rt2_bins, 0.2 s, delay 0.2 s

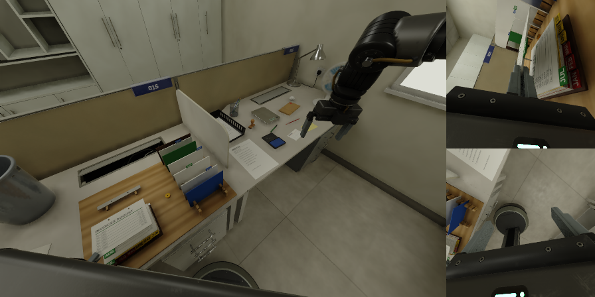R 569 -285 428, 0 0 -100, 0 -100 0, 110. L 159 474 120, 97 -24 -6, -9 -8 -99, 4. Base. Camera 130 10 776, 69 8 -72, 12 -99 0

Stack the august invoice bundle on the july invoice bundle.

0 128 128 128 128 128 128 0 128 128 122 128 128 128 255 128 128 128
